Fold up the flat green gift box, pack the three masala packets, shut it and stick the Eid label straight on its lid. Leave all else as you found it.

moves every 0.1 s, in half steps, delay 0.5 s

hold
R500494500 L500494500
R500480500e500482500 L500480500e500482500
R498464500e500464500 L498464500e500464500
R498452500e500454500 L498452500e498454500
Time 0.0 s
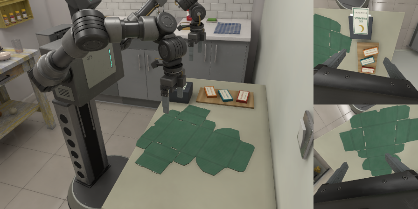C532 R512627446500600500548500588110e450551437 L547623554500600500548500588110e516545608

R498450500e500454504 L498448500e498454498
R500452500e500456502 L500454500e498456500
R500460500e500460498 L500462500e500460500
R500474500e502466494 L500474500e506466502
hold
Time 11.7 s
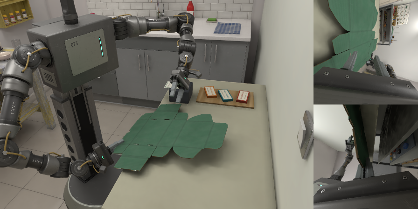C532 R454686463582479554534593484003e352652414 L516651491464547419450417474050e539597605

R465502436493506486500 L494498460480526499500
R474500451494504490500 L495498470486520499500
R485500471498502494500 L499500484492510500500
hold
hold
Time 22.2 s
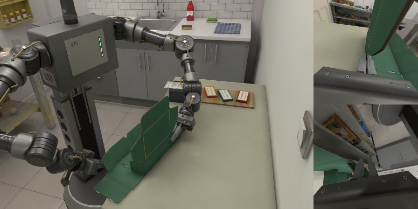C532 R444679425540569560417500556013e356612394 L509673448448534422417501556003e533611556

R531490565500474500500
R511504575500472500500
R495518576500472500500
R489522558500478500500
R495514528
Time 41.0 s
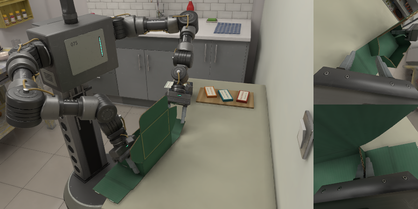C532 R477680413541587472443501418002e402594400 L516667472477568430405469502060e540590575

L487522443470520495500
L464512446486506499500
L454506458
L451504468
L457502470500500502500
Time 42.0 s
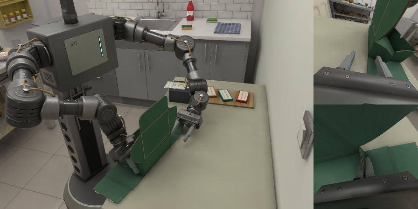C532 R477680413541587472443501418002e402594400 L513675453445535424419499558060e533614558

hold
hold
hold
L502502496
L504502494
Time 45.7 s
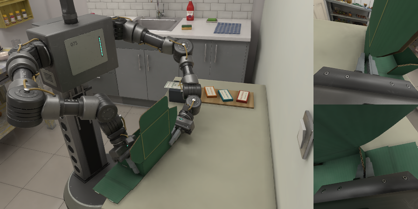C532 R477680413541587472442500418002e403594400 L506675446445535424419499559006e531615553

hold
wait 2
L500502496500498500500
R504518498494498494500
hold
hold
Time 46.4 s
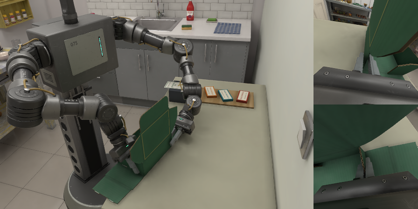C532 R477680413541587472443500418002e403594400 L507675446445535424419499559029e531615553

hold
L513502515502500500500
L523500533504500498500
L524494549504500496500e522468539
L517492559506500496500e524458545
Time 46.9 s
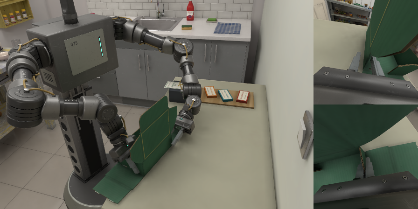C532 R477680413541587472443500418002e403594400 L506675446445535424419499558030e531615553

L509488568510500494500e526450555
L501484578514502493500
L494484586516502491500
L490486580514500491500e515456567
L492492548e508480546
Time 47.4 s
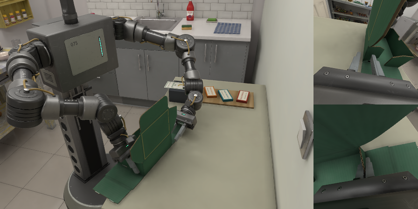C532 R477680414541587472443500418002e402594400 L510673456446539425418499558030e535609561

L499500514504502498500e501498516
L502504498e500502498
R502518496
hold
hold
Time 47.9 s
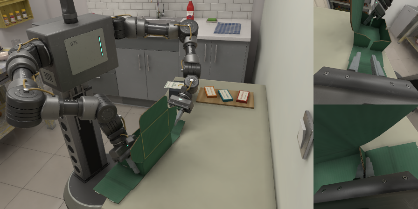C532 R477680414542586472444501417002e402594400 L509669475450550429418499557030e540597577

hold
L514500543504498498484
L528502589510496494500
L543512608512496491500e504482590
L544530592514500491500e497504576
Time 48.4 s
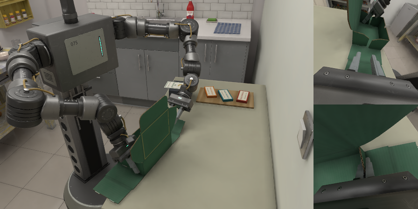C532 R477680414542587472444501417002e402594400 L509669476449551430419498558030e540597578

L530550547512500495500e496522534
L508560500508500496500e499530488
L480542461
L467512440504498500500
L472496453516488505500
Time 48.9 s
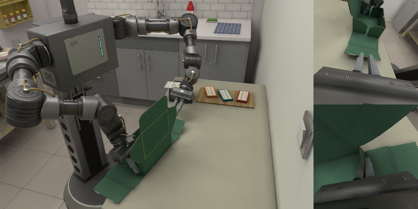C532 R477680414542586472444501417002e402594399 L516671496454559434417499556014e541594595

L487492475530476509500
L497486486536470512500
L495482486536468512500
L493474484534464508500
L493470480534462506500
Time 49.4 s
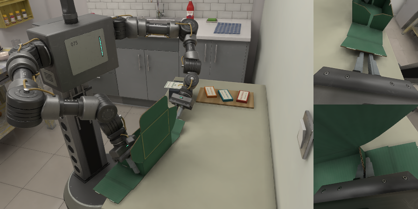C532 R477680414542587472444501417002e402594400 L512679489456565437415494553014e541599586

L493468478530462503500
L491468476528460503500e489448443
L491468476526458501500
L489470473524456499500
L489470469522454495500
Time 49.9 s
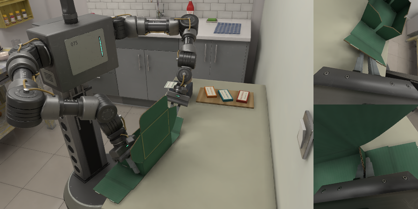C532 R477680414542587472443501418002e402594400 L510673485469580448405475518014e540589577

L487472467520454493500
L486474463516454493500
L484476463512454491500
L484478463511454488500
L482478461509454484500
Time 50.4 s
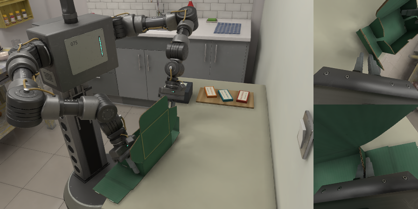C532 R477680413541587472443500418002e402594400 L507664480487590459406476474014e536576561

L480480459505454482500e428462409
L476484455501456482500e418466408
L474490451501464484500e416476414
L472494449499474488500e423488426
L482498465498486494500
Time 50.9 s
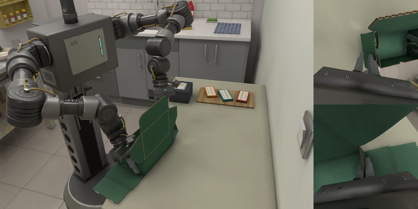C532 R477680413541587472443500418002e403594400 L502657471512595470424489436014e524566539

L495502486500496498500
hold
hold
L508520506489502512500
L511536515479502519500
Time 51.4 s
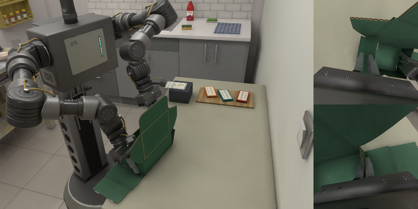C532 R477680413542586472443501418002e403594400 L495653460532592476445497417014e505561519

L511528515483502515500
L506512506
L500502498500500502500
L498502496
hold
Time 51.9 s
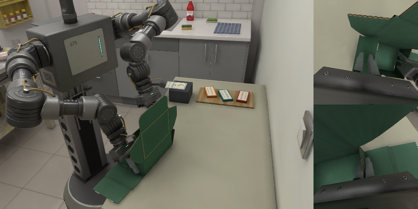C532 R477680413542587472443501418002e403594400 L496657461526591469445487417014e512564525

hold
hold
L504508500490502510538
L506514504479502521500
L510516508473502527500
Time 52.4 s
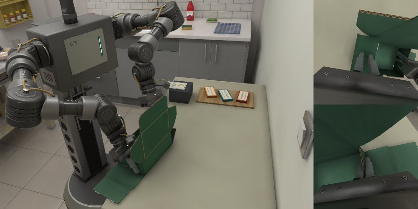C532 R477680414542586472443501418002e402594400 L497658463523591466445483418014e515565527

L510514506471502527500
L506518502473502527500
L500522496475504525500
L493528484477504521500
L487528473481502517500e513556523
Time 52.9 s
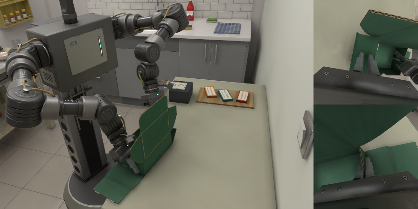C532 R477680414541587472443501418002e402594400 L498660464512588454447466422014e525572538

L484522463494500506500
L478518457506500496500
L480520459506500496500
hold
L489526477
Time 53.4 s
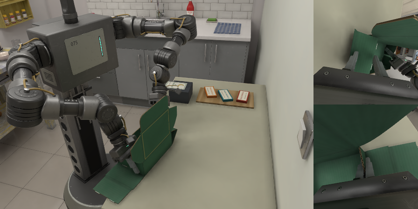C532 R477681414539588472443500418002e403594400 L498663463494576436455440433052e535587555

L491526480
L493524480496502506472
L497518486
L500510492
L500508494496500504500
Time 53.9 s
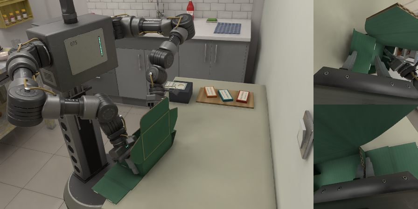C532 R476681413539588472442500418002e403594400 L496662460498580440453446430052e532583547

hold
R510514498 L502508494
hold
hold
hold
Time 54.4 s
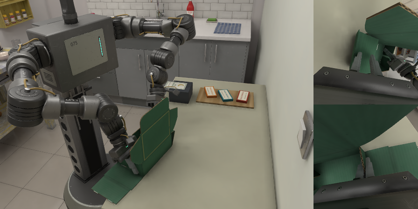C532 R476681413539588472442500419002e403594400 L496663459497579439454445431024e532584548

R510514500492496490500
hold
R508514498
L502508492506500494500
L500506490517500485500
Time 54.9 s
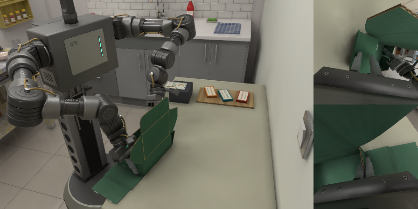C532 R476681413539588472442500418002e403594400 L496662460496579438454444431024e533584549

L501502488525500477500
L503500486529498473500
L505500488529498471500
L502500490527498471500
L502500490527498473500
L502500490529498473500
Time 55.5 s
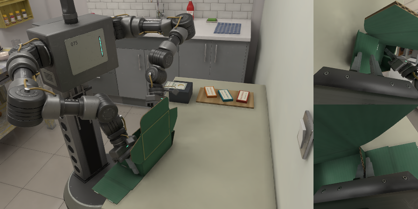C532 R476680413540587472443500418002e403594400 L495662459502584445450453427024e528579540

L502500492523500477500
hold
hold
L504502498
hold
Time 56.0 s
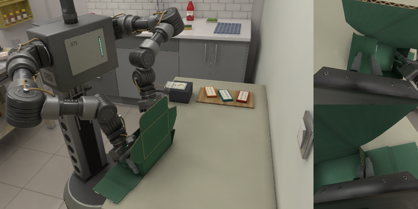C532 R476680413541587472443500418002e402594400 L495662457525592468444487418024e509569520

hold
L510500510487500515540e546498542
L519496527471500529540e596502594
L526494537464502536540e615522625
L524498537464502536540
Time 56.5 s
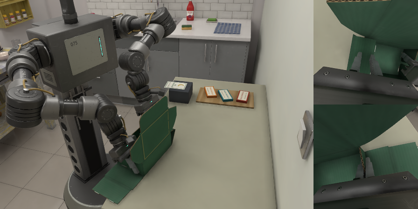C532 R476680413541587472444500417002e402594400 L495662457532592475443497418024e505569516

L519504531464504536540
L517508531462504534530
L519512529462504534500
L517516525462504534500
L513522517462506534500
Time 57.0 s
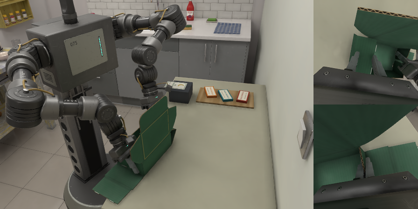C532 R476680413541587472444500417002e402594399 L498660463513589457446470422053e526573539

L510524508465506532500e506588592
L508518502477504519500e500552552
hold
hold
hold
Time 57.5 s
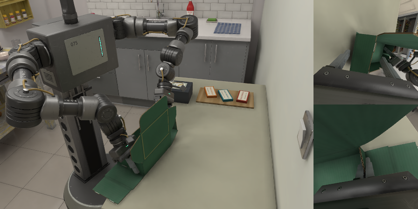C532 R477680414541587472444500417002e402594399 L502663471486569429460430441090e540597576

L483510481498498504500
L467516467498494504500
L470512465508494494500
L481498469519496485500
L485488473521496483500
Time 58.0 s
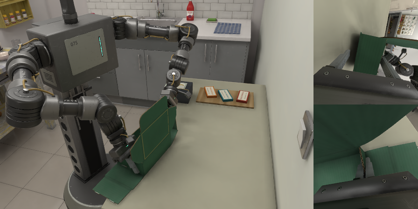C532 R477680414541587472444500417002e402594400 L503665472477556421467419452090e540604582

L487482473517496487500
L487480471510498492500
L485482467506500496500
L484486465
L484488465
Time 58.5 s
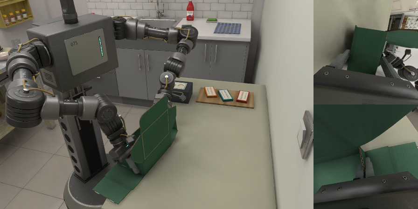C532 R477680414541587472444500417002e402594400 L497666465483563424464424445090e538600567

L489494477e493492478
Le498492492
hold
hold
L512520511500500500464
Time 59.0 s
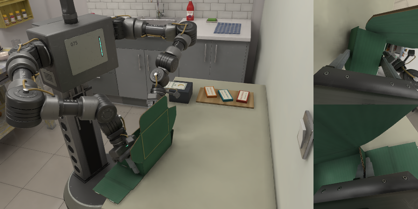C532 R477680413542587472444500417002e402594399 L492661457487569429461431439090e535594555

L521532521504498496500
L519530513512498491500
L510516494521498483500
L501504474523498481500
L501502470521496479500
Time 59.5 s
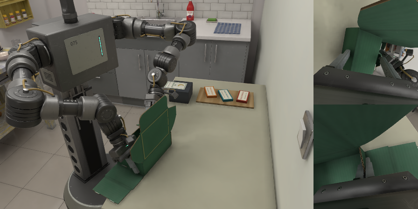C532 R477680414541587472444500417002e402594400 L491661456488569429461431440090e535594555

L503502474519494479500
L507504478519494481500
L511504480519496479500e449466434
L515506483519494477500
L517506487521494475500
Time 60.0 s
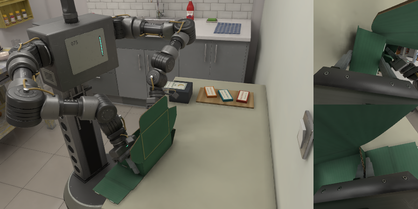C532 R477680413541587471442500418002e402594400 L495667459499582443453449428075e529585542

L519506489523494475500
L518506491523492475500
L520504491521492473500
L531502487505490472500
L539504488491490472500
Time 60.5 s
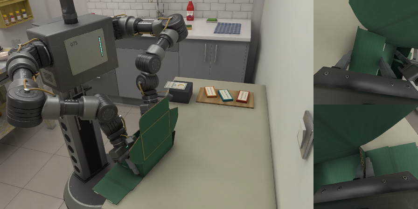C532 R477680412540587471441500419002e403594400 L494668456517591461445476420074e516577524

L540514492489488479500
L536526496492486490500
L534538498
L534550496496486498500
L532550493
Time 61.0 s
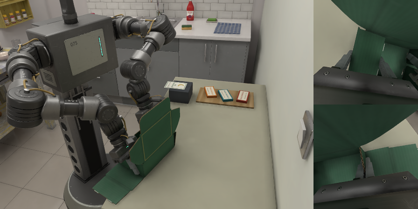C532 R477680412540587471441500419002e403594400 L497670454536589473441499419074e504576513

R510508494500500502500 L510508494500500502500
L508498494502500500500
L506498496500496500500
R494510498496500500500
hold
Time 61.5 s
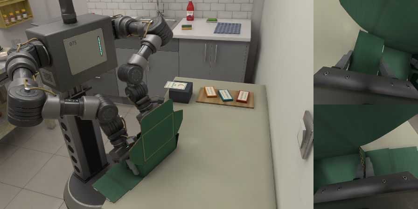C532 R476681412539587471441500419002e404594400 L500671455545585472441504419073e502579512

R494508498
hold
R496510498494506498500
R496514498490510494500
R498516498490512494500
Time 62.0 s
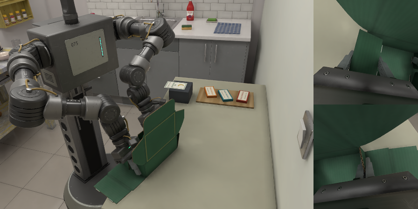C532 R478680412539588473442501419002e404594400 L501672454543585471440504420066e503578512

hold
R496518496
hold
L502500500500496498509
hold
